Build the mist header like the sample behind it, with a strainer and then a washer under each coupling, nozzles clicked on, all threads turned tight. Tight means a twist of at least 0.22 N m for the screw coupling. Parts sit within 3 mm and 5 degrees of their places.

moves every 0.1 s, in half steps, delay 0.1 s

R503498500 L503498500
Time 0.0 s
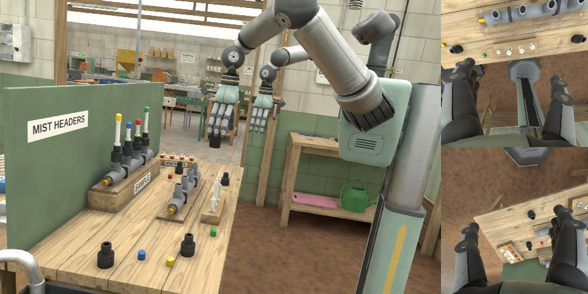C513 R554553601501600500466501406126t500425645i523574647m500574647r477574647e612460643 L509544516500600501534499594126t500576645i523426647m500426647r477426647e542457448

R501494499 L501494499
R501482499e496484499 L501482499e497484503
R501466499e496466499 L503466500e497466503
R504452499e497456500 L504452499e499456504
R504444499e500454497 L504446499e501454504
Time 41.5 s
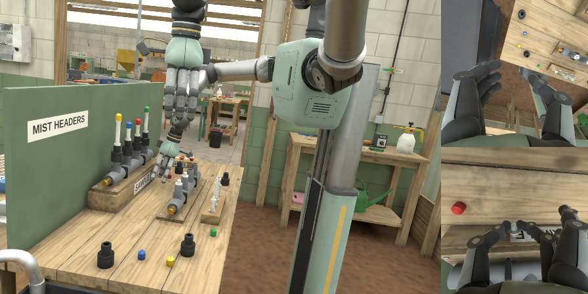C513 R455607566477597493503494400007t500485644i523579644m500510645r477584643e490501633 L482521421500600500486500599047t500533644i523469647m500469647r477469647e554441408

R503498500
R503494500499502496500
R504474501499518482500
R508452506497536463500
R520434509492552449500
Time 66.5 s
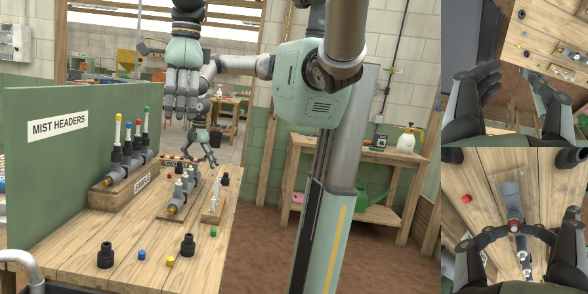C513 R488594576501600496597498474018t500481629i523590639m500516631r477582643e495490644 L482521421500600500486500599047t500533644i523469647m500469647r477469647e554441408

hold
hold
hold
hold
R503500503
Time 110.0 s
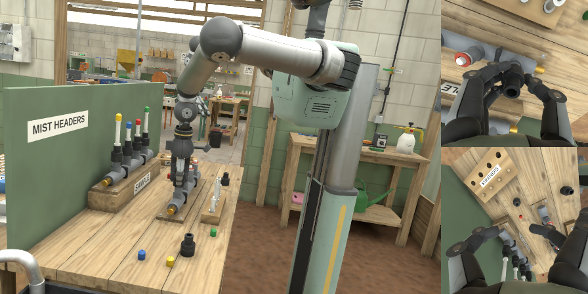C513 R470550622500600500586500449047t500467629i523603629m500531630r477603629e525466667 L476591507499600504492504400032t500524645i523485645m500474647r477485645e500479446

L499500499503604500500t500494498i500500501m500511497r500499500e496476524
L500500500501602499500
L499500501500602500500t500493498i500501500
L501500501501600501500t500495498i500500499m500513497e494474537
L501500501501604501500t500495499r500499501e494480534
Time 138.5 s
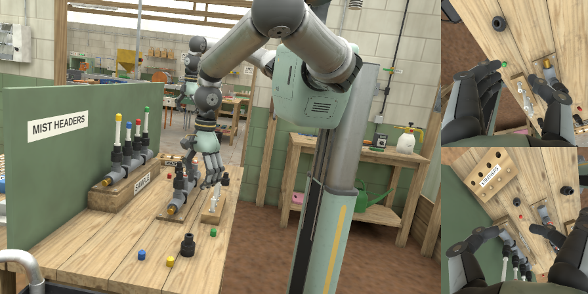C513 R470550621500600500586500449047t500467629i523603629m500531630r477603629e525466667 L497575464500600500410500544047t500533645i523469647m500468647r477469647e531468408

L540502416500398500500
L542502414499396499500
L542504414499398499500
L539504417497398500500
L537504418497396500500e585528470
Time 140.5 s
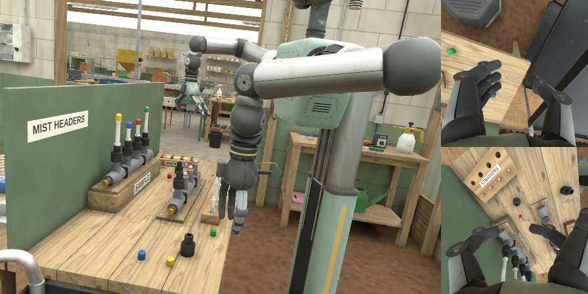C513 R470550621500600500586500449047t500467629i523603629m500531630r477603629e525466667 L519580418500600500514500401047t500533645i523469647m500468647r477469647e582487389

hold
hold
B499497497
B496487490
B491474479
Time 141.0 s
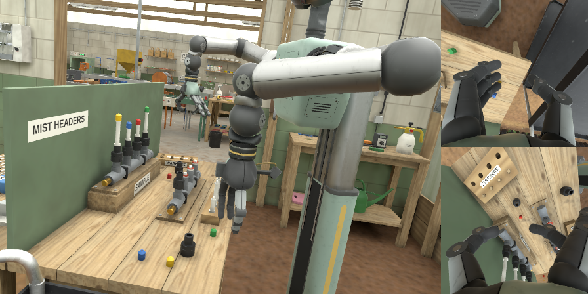C513 R472549624500600501586500448047t500467629i523603629m500531630r477603629e527466670 L517580420500600500513500401047t500533645i523469647m500468647r477469647e580487391

B486461469
B482451460
B480445456
B479443454
B480446456
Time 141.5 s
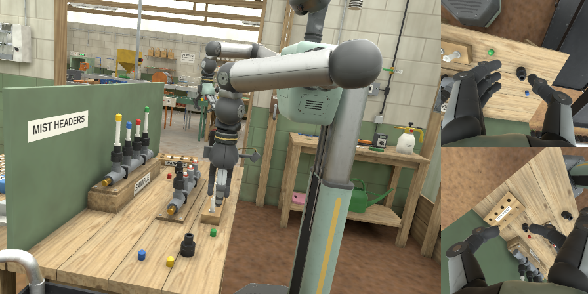C513 R493550670500600500577499436047t500467629i523603629m500531630r477603629e555467705 L508579461500600500498500400047t500533645i523469647m500468647r477469647e566487422

B481451459
B485460466
B490472476
B495484487
hold
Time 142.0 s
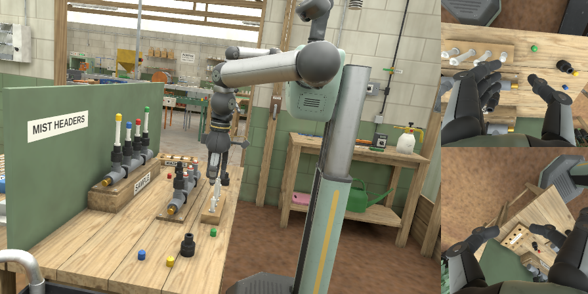C513 R513550700500600499570499428047t500467629i523603629m500531630r477603629e577466728 L506579491500600499487499401047t500533645i523469647m500468647r477469647e558487445

hold
hold
hold
hold
hold
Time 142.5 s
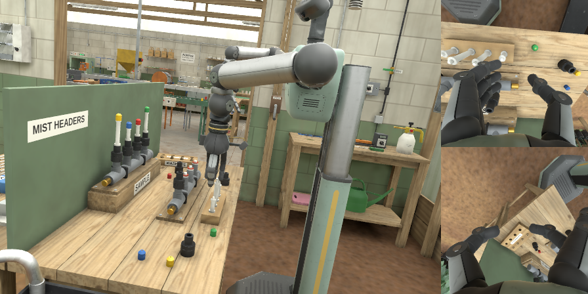C513 R513550698500600500570500428047t500467629i523603629m500531630r477603629e578466728 L505580489500600500487500401047t500533645i523469647m500468647r477469647e558487445

hold
hold
hold
hold
L497494480
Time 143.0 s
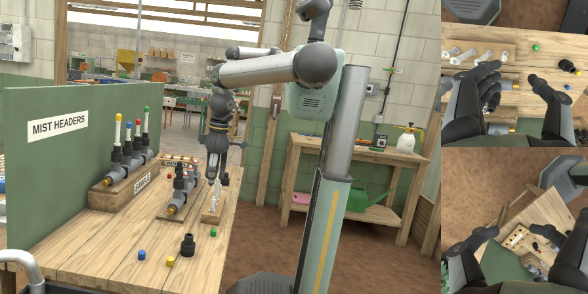C513 R513550698500600500570500428047t500467629i523603629m500531630r477603629e578466728 L505580490500600500487500401047t500533645i523469647m500468647r477469647e558487445

L492490460
L485500436
L480516416
L478528406
L475532406
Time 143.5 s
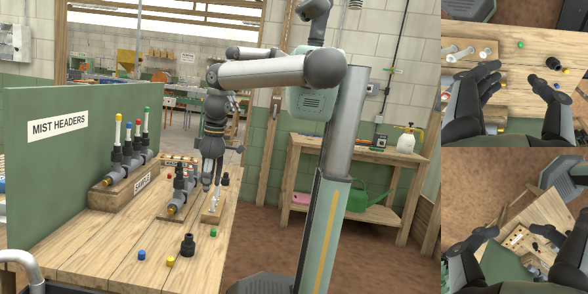C513 R513550698500600500570500428047t500467629i523603629m500531630r477603629e578466728 L501582472500600500487500401047t500533645i523469647m500468647r477469647e564490444

L477536408
L478538412
L480542416
L479544422
L486542440
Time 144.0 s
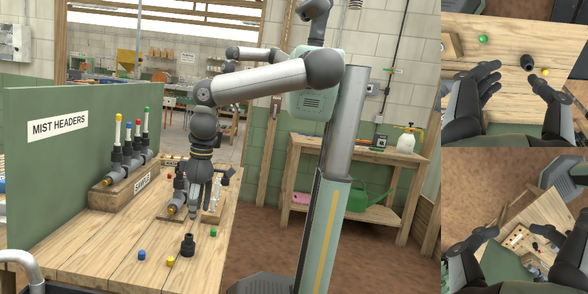C513 R513550698500600500570500428047t500467629i523603629m500531630r477603629e578466728 L494594448500600500487500401047t500533645i523469647m500468647r477469647e560490444

L492534460
L499518482500502500500
L500504497
L501498501
hold
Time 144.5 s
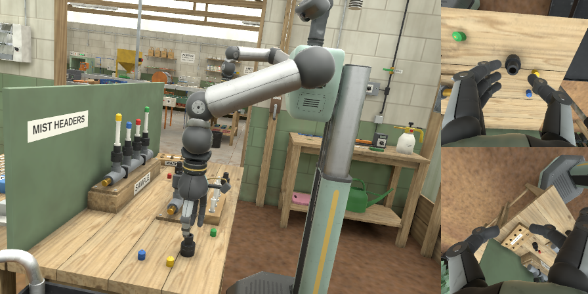C513 R513550698500600500570500428047t500467629i523603629m500531630r477603629e578466728 L493599442500600500486500401047t500533645i523469647m500468647r477469647e557490445

hold
hold
hold
L501496504
hold
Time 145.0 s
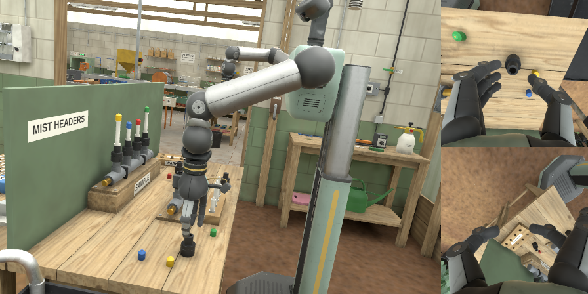C513 R513550698500600500570500428047t500467629i523603629m500531630r477603629e578466728 L493598442500600500486500401047t500533645i523469647m500468647r477469647e557490445

hold
hold
L504522504501498501500
L507548507
Re497500500 L506558506e479516507
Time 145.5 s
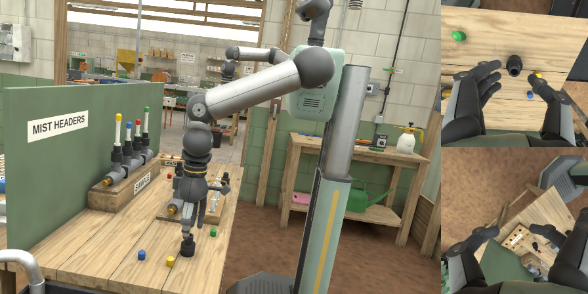C513 R513550698500600500570500428047t500467629i523603629m500531630r477603629e578466728 L493604443500600501487501401047t500533645i523469647m500468647r477469647e555490446

L503556503e476520510
L504546501
L501526501
L503510500
L501500501
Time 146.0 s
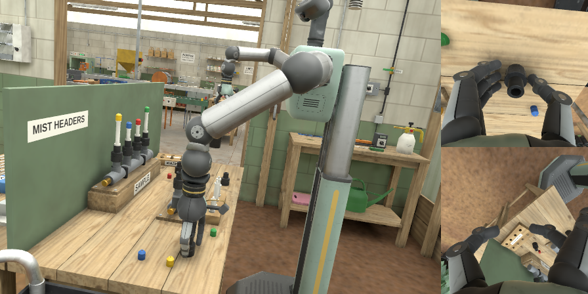C513 R513550698500600500570500428047t500467629i523603629m500531630r477603629e578467728 L494614443500600500487500401047t500533645i523469647m500468647r477469647e551494447

hold
L501498501
Lt500498500i500502500m500502500r500502500
L501498501500498500500t500495500i500505500m500506500r500505500
Lt500492500i500505500m500509500r500509500
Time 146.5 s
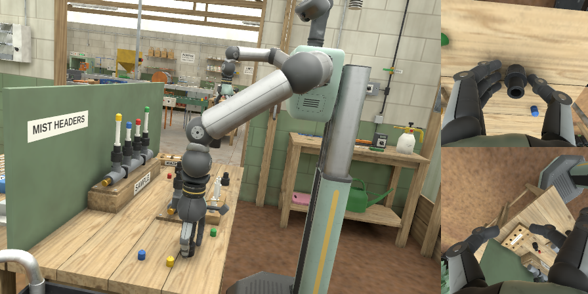C513 R513550698500600500570500428047t500467629i523603629m500531630r477603629e578467728 L493614443500600500488500401044t500532645i523471647m500470647r477470647e551494447

L503498500500496500500t500495500i500505500m500506500r500505500
Lt500495500i500505500m500506500r500505500
L503498500499496501500t500501500i500505500m500501500r500504500
L501498501t500493498i500503499m500505498r500503499
L501498501500498500500t500478492i500509497m500512496r500510497
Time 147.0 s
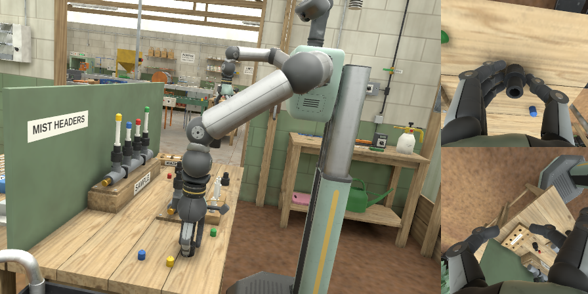C513 R513550698500600500570500428047t500467629i523603629m500531630r477603629e578467728 L494614443499600500491500400034t500527645i523478647m500476647r477478646e551494447

L501494501500496500500t500466484i500515494m500519493r500516494
L501470504500488500500t500466483i500516494m500523492r500516494
L500444511500480500500t500472486i500512496m500531489
L498426530500474500500t500477490i500510497r500508498
L495420549501468499500t500479491i500508497m500530490r500506498
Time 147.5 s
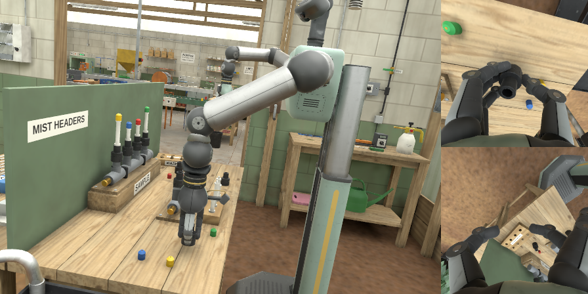C513 R513550698500600500570500428047t500467629i523603629m500531630r477603629e578467728 L493604446499600500505500400030t500519642i523485644m500471647r477487644e556492446

L492422566503464500500t500481493i500507498m500527492r500505499
L491430579500464500500t500483493i500505498m500521494r500503499
L489438589500464500500t500484494i500504499m500520495r500502499
L489444592501464499500t500486495i500502499m500518495r500501499
L491450596503466500500t500488496i500502500m500521494r500501500
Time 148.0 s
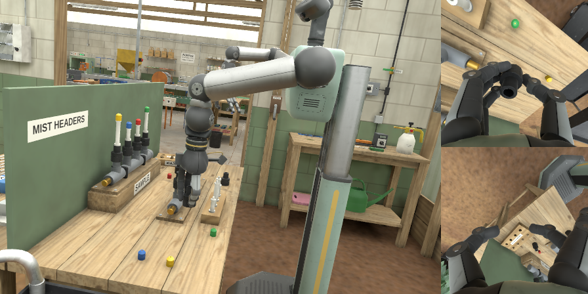C513 R513550698500600500570500428047t500467629i523603629m500531630r477603629e577467728 L490586468499600501538502407031t500520643i523485644m500472648r477486644e556489446

L489454600503466500500t500489496m500522493
L488460602503466500500t500489497i500502500r500500501e449486519
Re499496499 L488464602501466501500t500490497m500520494e440482525
L488470602500466500500t500490497i500501499m500516496r500499500e435484528
L488472605503464500500t500491497i500499500m500515497e430484540
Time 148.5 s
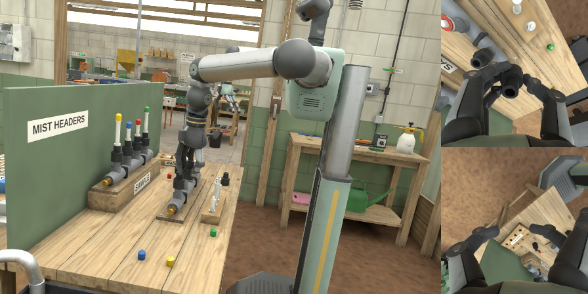C513 R513550698500600500570500428047t500467629i523603629m500531630r477603629e578466728 L485575496497600501565503424031t500521644i523485645m500473647r477486645e542486451

L488480605503464500500t500492498m500514497r500498500e427472543
L488484605501462501500t500493498m500518495e425460552
L488492599501462501500m500519495e426466559
L489502589501464501500t500492498r500501500
L494514571501468501500
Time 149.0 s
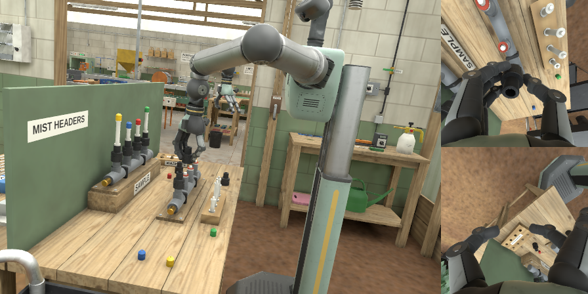C513 R513550698500600500570500428047t500467629i523603629m500531630r477603629e578466728 L481573523495600501586505450031t500523645i523484645m500473648r477485645e523478465

L497520548501472501500m500516495r500501500
L500514523501484501500m500513496
L501504507503494500500t500492498m500513497r500499501
Lt500493498i500499501m500512497
Lt500494498r500498501
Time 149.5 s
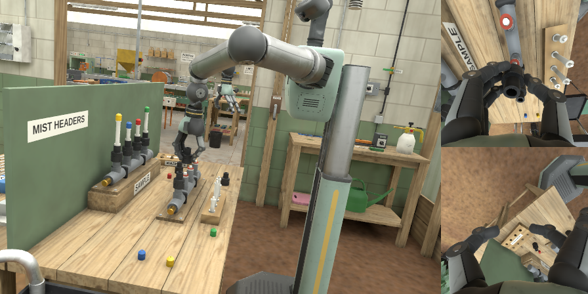C513 R513550698500600500570500428047t500467629i523603629m500531630r477603629e578466728 L480576530495600502592505462032t500523645i523484645m500474648r477485645e518480469

Li500498500
Lt500495499i500499500m500511497
Lt500495499i500499500r500499500
L501500496m500513497
Lt500493498
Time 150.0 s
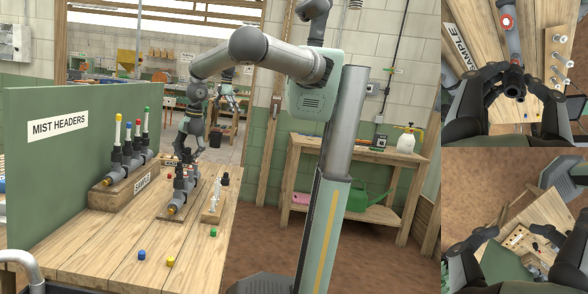C513 R513550698500600500570500428047t500467629i523603629m500531630r477603629e578466728 L480576530495600502592505462032t500524645i523483645m500474647r477483646e518480469

hold
Lt500493498
hold
L501512499499500499500
L500538500497500497500
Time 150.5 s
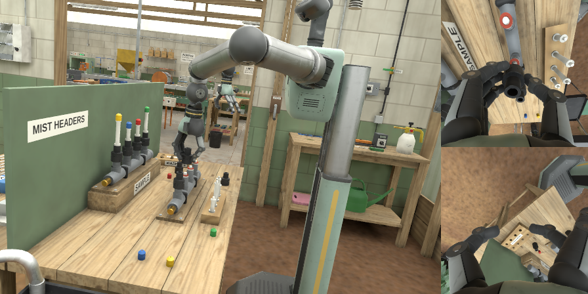C513 R513550698500600500570500428047t500467629i523603629m500531630r477603629e578466728 L480577530495600502592505462032t500524645i523483645m500474648r477483646e518480469

L499550501496500496500
L500540500t500494498m500511497
L503524500
L504516499
L503512497501500501500
